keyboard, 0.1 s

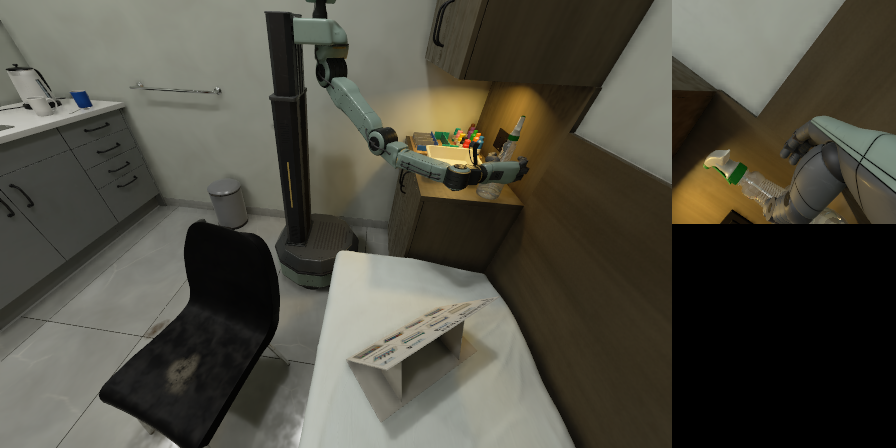R 641 357 868, 54 0 84, 84 0 -54, 65, tips 20 14 149, 27 98 150, 5 98 150, -16 99 145. Base. Camera 1375, 2 62 78, 100 -3 0

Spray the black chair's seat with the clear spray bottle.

> d5 r1 w7 x1
